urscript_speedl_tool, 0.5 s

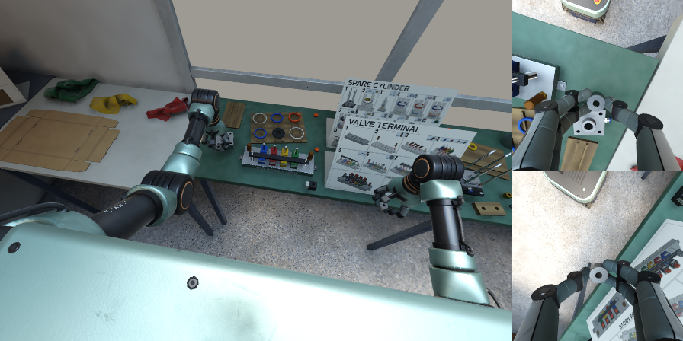R 424 652 245, 0 100 -1, -41 1 91, 15, tips 0 -17 145, 12 15 146, -12 15 146. L -157 679 511, 0 100 0, -100 0 -6, 15, tips 0 16 145, 12 -16 146, -12 -15 147. Base. Camera 788, 0 86 50, 100 0 0

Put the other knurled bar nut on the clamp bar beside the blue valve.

speedl(in_tool([0.088, 0.223, 0.003, 0.00, 0.00, -1.87]), a=5) # right
rq_move(254) # right
set_thumb([0.000, 0.000, 0.000]) # right
set_index([0.000, 0.000, 0.000]) # right
set_middle([0.000, 0.000, 0.000]) # right
speedl(in_tool([0.012, -0.065, -0.002, -0.01, 0.00, -1.98]), a=5) # left
rq_move(255) # left
set_thumb([0.000, 0.000, 0.000]) # left
set_index([0.000, 0.000, 0.000]) # left
set_middle([0.000, 0.000, 0.000]) # left
set_base([0.000, 0.000, 0.000])
